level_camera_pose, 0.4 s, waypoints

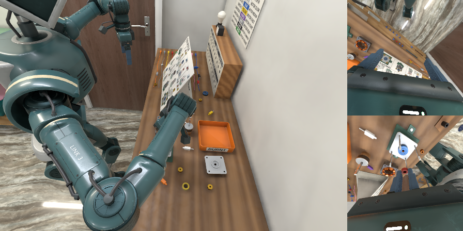R -4 526 422, -26 92 29, -74 0 -67, 17. L -199 411 775, 0 100 0, -39 0 92, 110. Base. Camera 687, 5 72 69, 100 -7 0
R499632355474592529426500433017 L450603444500600500461500592110 B500500500

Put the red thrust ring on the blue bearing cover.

R499650355474592529426500433008
